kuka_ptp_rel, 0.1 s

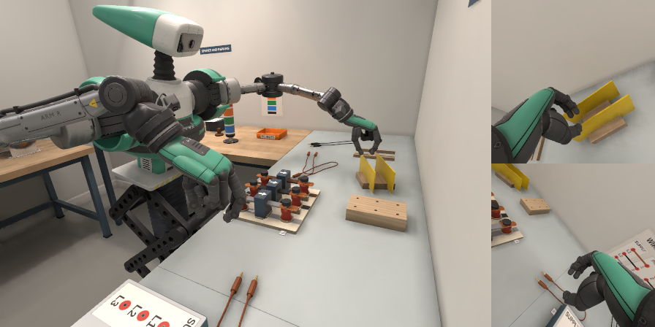R joints 106 93 -82 122 90 -65 11, 460 -329 989, -1 0 -100, 94 34 -1, 32, tips 15 23 124, 24 70 125, 6 70 125, -10 40 66, -22 39 60. L joints 104 60 -100 97 50 -62 69, 639 317 908, 14 4 -99, -94 -32 -14, 18, tips 15 -31 124, 24 -63 125, 6 -64 126, -10 -40 66, -21 -39 60. Torso joints 200. Base. Camera 701 -630 1216, -47 81 -36, 88 48 -6

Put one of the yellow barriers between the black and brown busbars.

L: PTP_REL {A1 -1.06, A2 -0.32, A3 -0.21, A4 -0.44, A5 -1.11, A6 0.49, A7 1.20}
L: GRIP(18.0)
